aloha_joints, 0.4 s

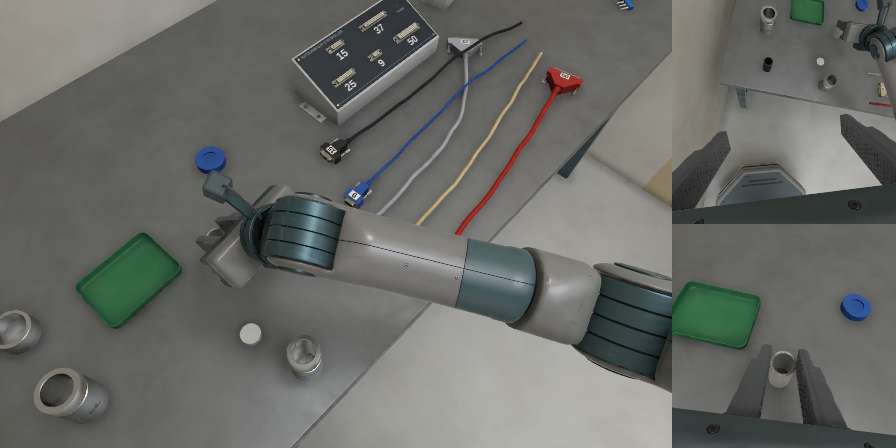R joints 41 22 -33 77 -163 64 30, 847 -267 873, 69 -3 -72, -4 -100 0, 29. L joints 165 3 -147 136 122 -14 -88, 465 39 1216, 38 -19 -90, 9 -97 24, 128. Torso joints 782. Camera 515 -87 1475, 28 -42 -86, -83 -55 0
[2.887, 0.050, -2.561, 2.369, 2.130, -0.238, -1.537, 1.00, 0.708, 0.380, -0.576, 1.347, -2.851, 1.119, 0.518, 0.23, 0.782]

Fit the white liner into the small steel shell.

[2.888, 0.049, -2.561, 2.370, 2.129, -0.236, -1.536, 1.00, 0.685, 0.463, -0.597, 1.656, -2.800, 1.327, 0.584, 0.00, 0.783]
